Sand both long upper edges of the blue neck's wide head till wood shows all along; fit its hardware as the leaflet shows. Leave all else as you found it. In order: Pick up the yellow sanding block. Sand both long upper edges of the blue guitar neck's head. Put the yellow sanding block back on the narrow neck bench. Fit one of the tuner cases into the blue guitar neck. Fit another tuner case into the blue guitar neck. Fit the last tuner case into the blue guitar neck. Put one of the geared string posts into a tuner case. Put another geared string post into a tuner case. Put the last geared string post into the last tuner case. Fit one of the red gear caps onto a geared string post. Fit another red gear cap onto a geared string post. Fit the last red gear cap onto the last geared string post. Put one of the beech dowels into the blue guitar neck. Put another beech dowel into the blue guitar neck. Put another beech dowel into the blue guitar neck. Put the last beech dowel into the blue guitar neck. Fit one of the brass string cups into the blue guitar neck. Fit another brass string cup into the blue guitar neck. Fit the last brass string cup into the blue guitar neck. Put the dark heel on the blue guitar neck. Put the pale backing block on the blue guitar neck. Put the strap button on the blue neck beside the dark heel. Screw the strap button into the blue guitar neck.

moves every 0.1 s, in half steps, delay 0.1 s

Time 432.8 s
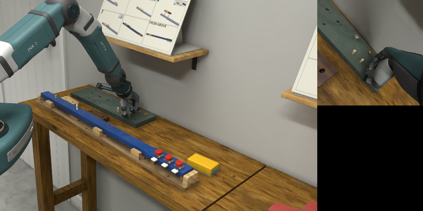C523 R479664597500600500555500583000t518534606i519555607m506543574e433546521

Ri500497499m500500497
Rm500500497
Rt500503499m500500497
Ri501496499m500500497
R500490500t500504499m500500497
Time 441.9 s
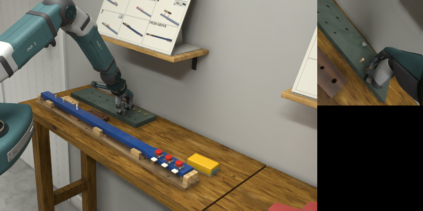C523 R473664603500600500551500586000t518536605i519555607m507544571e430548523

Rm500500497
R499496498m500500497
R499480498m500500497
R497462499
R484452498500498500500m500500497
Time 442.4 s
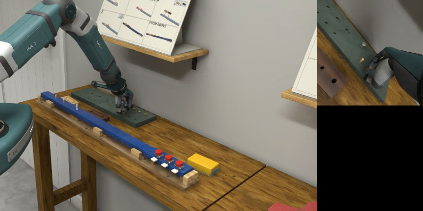C523 R473662603500600500551500586000t518536606i519555608m507544566e429545522

R466454496500496500500
R439460495500492500500
R413464492500488500500t500504499i500496499m500501498
R401460491498484501500
R399456492498484501500
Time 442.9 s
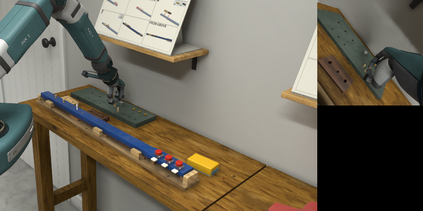C523 R456650601500600501544499590000t518536606i519554608m507545563e420534518

R399462492500484500500
R394472491500482500500
R389486492498482501500
R392496492498482501500
R410512495498484501500
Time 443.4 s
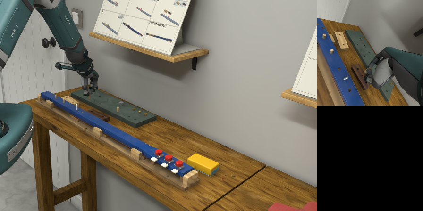C523 R431644598500600500529500596000t518536606i519554608m507545563e409525514

R434522498500488500500
R460532500
R479532502500496500500
R491522501
R496508501500500500500
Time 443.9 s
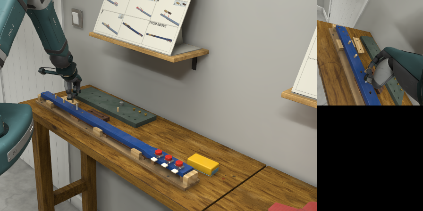C523 R421650598500600500523500597000t518536606i519554608m507545563e406528517

R498500501
hold
hold
R500502500503500501500
R500506500506502501500
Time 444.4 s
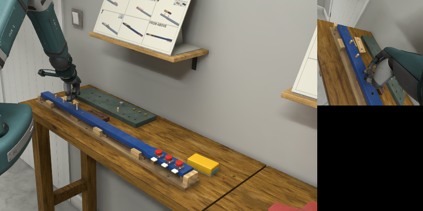C523 R421651598500600501523499597000t518536606i519554608m507545563e406528517

R498510501507502500500
R498512501507502500500
R500514500
R500514500
hold
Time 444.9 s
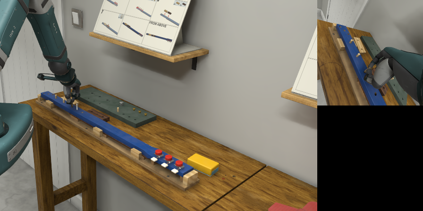C523 R421654599500600505525495597000t518536606i519554608m507545563e406530519

hold
hold
R499510498
R500518500502498499500
R500516500
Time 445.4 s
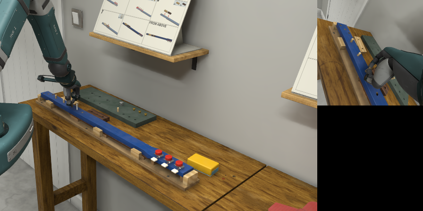C523 R421656599500600506524494597000t518536606i519554609m507545563e406531520

R500506500500500500500
hold
hold
Rt501503499
Rt500501499i500499499
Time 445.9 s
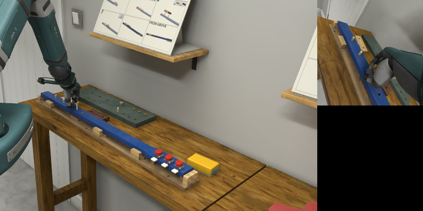C523 R421657599500600506524495597000t518536606i519554608m507545563e406532521

Rt500499500i500501500
Rt500496501i500503500
Rt500495501i499505500
hold
Rt500500499i499505500m500499504
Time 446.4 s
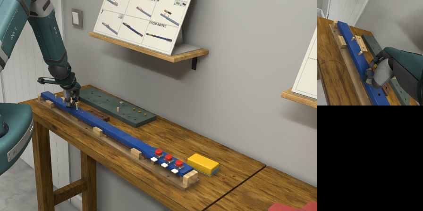C523 R421657599500600506524495597006t518531607i518559609m507545563e406532521

Rt500502499i500503499m500499506
R502498499m500500506
R502482499m500500506
R504466499t500498500i500501500m500500506
R526458502500504500500
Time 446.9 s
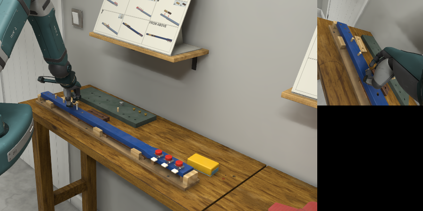C523 R421653599500600506524495597005t518532606i518562608m507544572e406530519

R553462508498510501500
R581476514496514501500
R595494516496516501500
R602512516497516499500
R602526516497516499500
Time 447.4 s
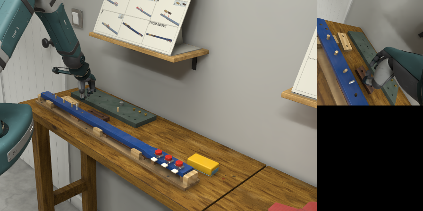C523 R440649602500600503535497594007t518531606i518563608m507544574e413531518

R601536515497514499500
R598540514497514499500
R596532511498514501500
R589522511500512500500
R560516511500508500500
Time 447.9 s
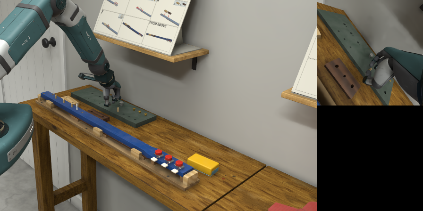C523 R464657606500600500547500588007t518531606i518563608m507544574e425543523

R530514509
hold
R503502501
hold
hold
R493508504500498500500
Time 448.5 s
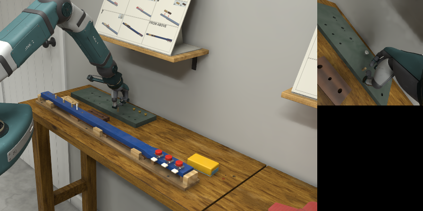C523 R468659608500600500548500588007t518531606i518563608m507544574e427546524

R488516508500496500500
R490522507
R497520502
R500514500
hold
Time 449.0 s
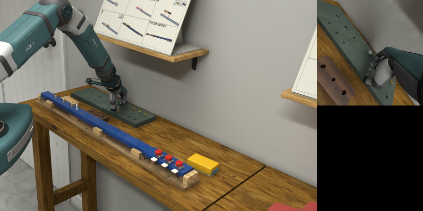C523 R466664609500600500547500589007t518531606i518563608m507544574e427549526

hold
Rt500504500i500495500
hold
Rt500504500i500495500
Rt500503500i501495500
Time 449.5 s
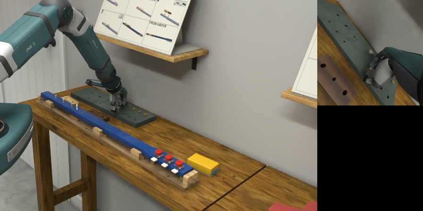C523 R466664609500600500547500588002t518534606i518558608m507544574e427549526

Ri501495500
Rt500502500i501495500
Rt500499500i500499499
Rt500501499i500498498m500500498
Rt501502498i501497497m500500497
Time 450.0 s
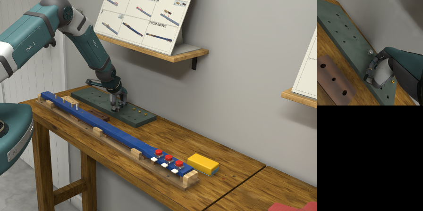C523 R466664609500600500547500588000t517535606i519555608m507544573e427549526

Rt501503498m500500497
Rt501504498i501496498m500500497
Rm500500497
Rm500500497
R499496498m500500497
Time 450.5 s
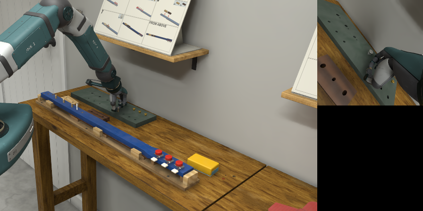C523 R466664609500600500547500588000t518536605i519555608m507544568e427549526

R499480498m500500497
R498462497
R489452491m500500497
R475450480500498500500
R452454464500494500500
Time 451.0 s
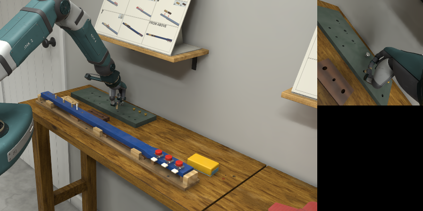C523 R464655607500600500546500589000t518536605i519554608m507544564e425542522

R433458449500492500500i500496498m500501498
R421458442500492500500
R420458440498492501500
R417466440498490501500
R418482441498490501500
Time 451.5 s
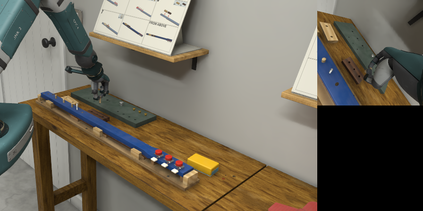C523 R445645593500600501540499592000t518536605i519554608m507545562e415526512

R430504453498490501500
R447522468498492501500
R468532488
R482532498498498501500
R492522503
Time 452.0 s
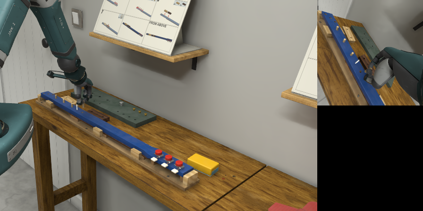C523 R434650585500600500534500594000t518536605i519554608m507545562e411524511

hold
hold
hold
R497504502503498498500
R495510503508498497500
R495516503
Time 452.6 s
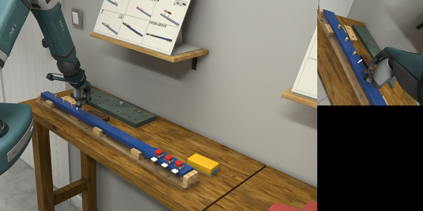C523 R433651586501600501533498594000t518536605i519554608m507545562e411525512

R498518501503498498500
R500514500
hold
hold
hold
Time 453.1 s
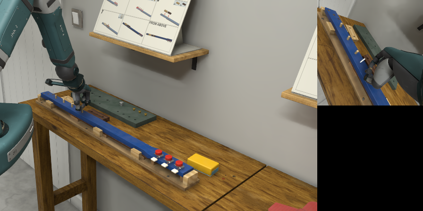C523 R433654586502600504532496595000t518536605i519554608m507545562e411527514

R500510500
R500518500
R500514500
R500504500
hold
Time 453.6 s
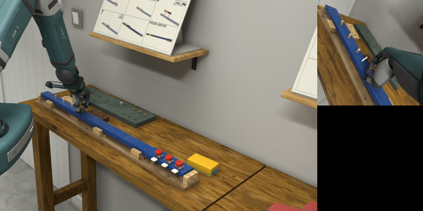C523 R433657586502600504532496594000t518536605i519554608m507545562e412528516

hold
Rt500503499
Rt500501500i500499500
Rt500499500i500501500
Rt500496500i500503500
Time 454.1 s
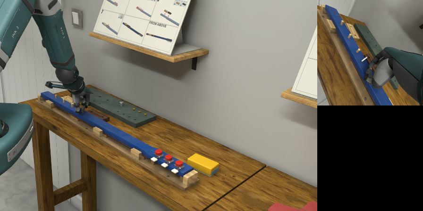C523 R433657586502600504532496594000t518535606i519555608m507545562e412528516

Rt500495500i499504500
hold
Rt500500501i499504500m500499504
Rm500498507
R500496500m500499508
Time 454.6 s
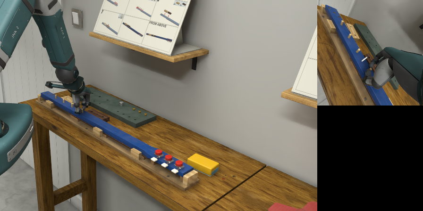C523 R433657586502600504532496594005t518532606i518561608m507543567e412528516

R500480500i500501500m500499507
R504462499500502500500t500497500i500504500m500500505
R532456505500506500500m500500502
R564466513499510498500m499501502
R591488519498512497500
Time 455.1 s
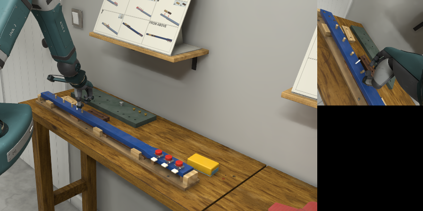C523 R439649588502600504536496593009t518529606i518565608m506543573e413525511

R604510520498512497500
R607528520498512497500
R607536520499512496500
R609532519499510496500
R610522518499510496500
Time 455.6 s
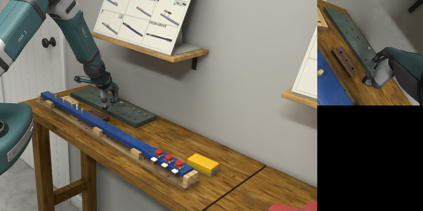C523 R465655593505600501545497589010t518529606i518565608m506544574e425535517

R613514519499510496500
R613510519499508496500
R610508518498508497500
R600508518498506497500
R569510514
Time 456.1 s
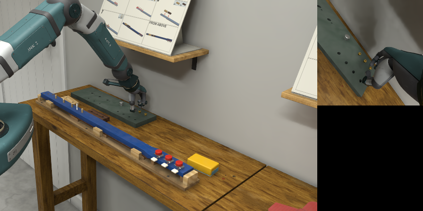C523 R492658599508600498552498586010t518529606i518565608m506544574e437548519

R537510512
R512506507
R504502502502500499500
hold
hold
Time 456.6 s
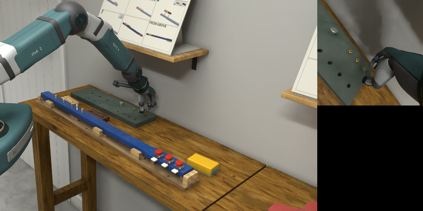C523 R497659600509600498552497585010t518529606i518565608m506544574e439552520

R494506506502498499500
R491514511
R491522508500498500500
R497524502
R500522500
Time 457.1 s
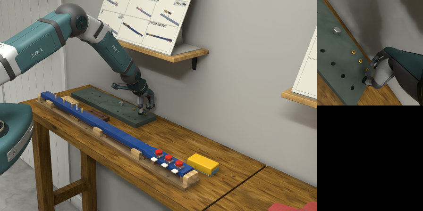C523 R496663602509600499551497586010t518529606i518565608m506544574e439555522

R500520500
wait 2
R501504497i499500500
hold
Rt500505500i500495500
hold
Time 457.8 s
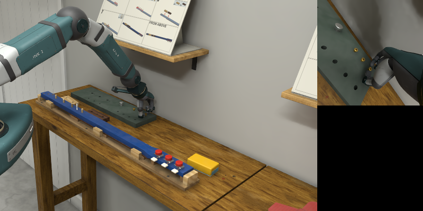C523 R496665602509600499551496586006t518531606i518563608m506544574e439556522

hold
Ri501495500
hold
Rt500501500i501495500
Rt500498500i499500500
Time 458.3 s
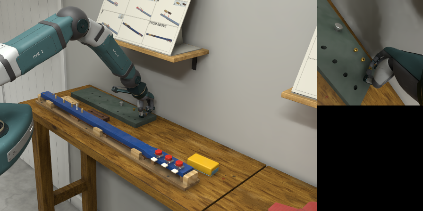C523 R496665602509600499551496586001t518534606i519558608m506544574e439556522

Rt500501499i500499499m500500499
Rt500503498i500497498m501500497
Rt501504498
R500502500t501505499i501495499m500500497
Rm500500497
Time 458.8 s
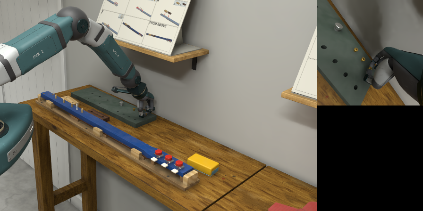C523 R496666602509600499551496586000t518535605i519557607m506544571e440557522

Rm500500497
Rt500505498m500500497
Ri500495498m500500497
R499500498m500500497
R499484498
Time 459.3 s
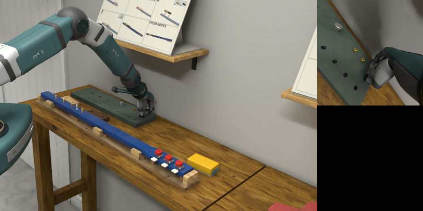C523 R496665602509600499551496586000t518535606i519557607m507544566e439556522

R497466499i501495498m500500497
R480456506500496500500
R456464513500492500500
R427478520500488500500m500501499
R407490526500484500500
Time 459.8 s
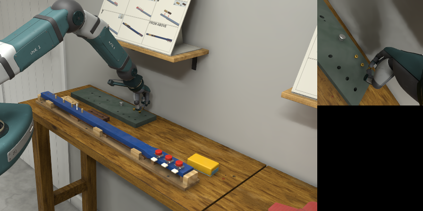C523 R488658604509600499547496588000t518535606i519557608m507544563e435549522

R396494528500482500500
R392496528498482501500
R392494528500482500500
R390494530500482500500
R390494530500482500500
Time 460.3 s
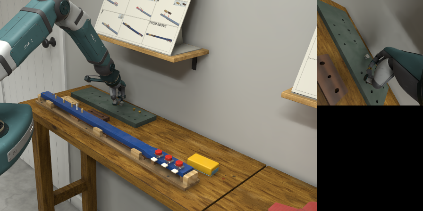C523 R461656611510600501532496595001t518535606i519557608m507545563e423544525

R391494531498482501500
R392494528498482501500
R392492528500482500500
R392488528500482500500
R392482528500482500500
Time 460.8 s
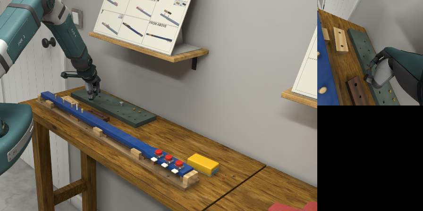C523 R432654619509600502515497599001t518535606i519557608m507545563e411541527

R394476529500482500500
R394472529500482500500
R393480527500482500500
R392492528500482500500
R390500530500482500500
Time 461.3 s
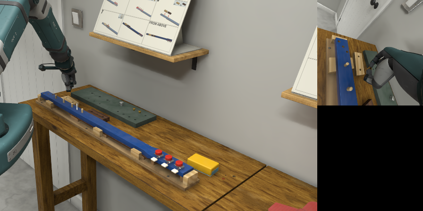C523 R406650626509600503498497600001t518535606i519557608m507545563e400540529

R390500530500482500500
R395500526501482502500
R406504521501486502500
R435514514501490502500
R463526505500494500500
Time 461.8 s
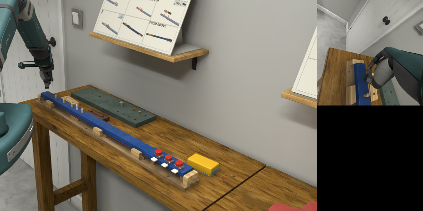C523 R385651632508600505486497599001t518535606i519557608m507545563e390544532

R486520500
R493508500
hold
hold
R499502498503500501500
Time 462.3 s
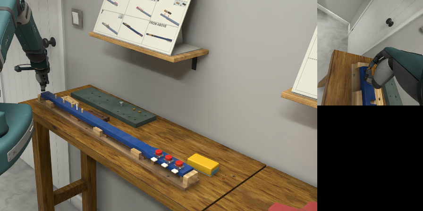C523 R383654632508600505485497599001t518535606i519557608m507545563e389546533

R499506498507500500500
R499508498508500502500
R499510498508500502500
R499510498506500501500
R499510498506500501500
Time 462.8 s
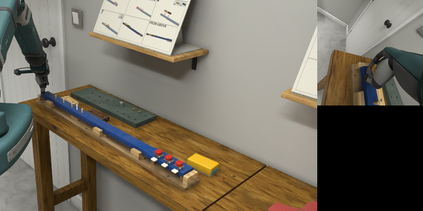C523 R383656632508599510485491599001t518535606i519557608m507545563e389547533

R497506499
hold
R501500502
hold
hold
